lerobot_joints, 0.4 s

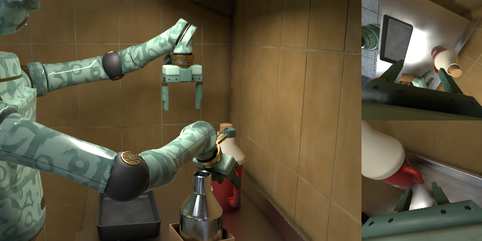R joints 72 15 -71 73 -147 63 4, 651 0 131, 54 40 -74, 59 -81 0, 50. L joints 102 22 -72 72 146 -144 -157, 545 140 327, 0 0 -100, 100 8 0, 90. Torso joints 363. Base. Camera 303 -997 534, 20 96 -21, 98 -20 1
{"right_j1.pos": 71.8, "right_j2.pos": 15.1, "right_j3.pos": -70.8, "right_j4.pos": 72.7, "right_j5.pos": -146.5, "right_j6.pos": 63.1, "right_j7.pos": 3.6, "right_grip.pos": 45, "left_j1.pos": 101.9, "left_j2.pos": 22.0, "left_j3.pos": -72.1, "left_j4.pos": 72.5, "left_j5.pos": 146.1, "left_j6.pos": -143.5, "left_j7.pos": -157.3, "left_grip.pos": 82, "t1.pos": 362.6, "forward.pos": 0.0, "left.pos": 0.0, "turn_left.pos": 0.0}

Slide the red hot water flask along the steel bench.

{"right_j1.pos": 70.9, "right_j2.pos": 10.2, "right_j3.pos": -70.4, "right_j4.pos": 63.1, "right_j5.pos": -144.6, "right_j6.pos": 58.5, "right_j7.pos": 0.5, "right_grip.pos": 31, "left_j1.pos": 101.9, "left_j2.pos": 22.0, "left_j3.pos": -72.1, "left_j4.pos": 72.5, "left_j5.pos": 146.1, "left_j6.pos": -143.5, "left_j7.pos": -157.2, "left_grip.pos": 82, "t1.pos": 362.6, "forward.pos": 0.2, "left.pos": -0.3, "turn_left.pos": 0.0}
